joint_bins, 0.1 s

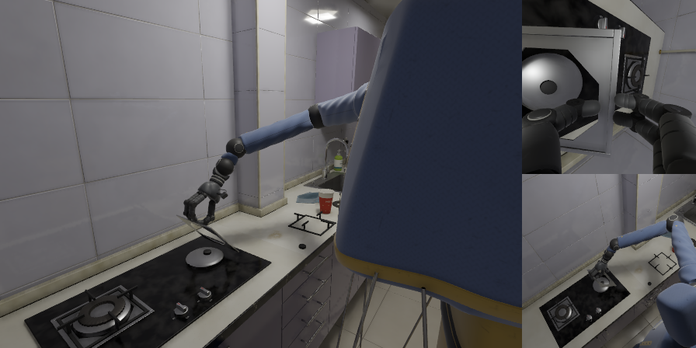R joints 79 54 -100 104 -36 11 61, 772 -149 182, 14 67 -73, 16 71 69, 18, tips 0 -24 161, 15 17 160, -15 17 160. Torso joints 905. Base. Camera 72 656 637, 43 -87 -25, -90 -44 -1

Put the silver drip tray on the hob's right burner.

130 124 126 128 121 121 130 6 128 128 128 128 128 128 128 128 128 128 128 128 128
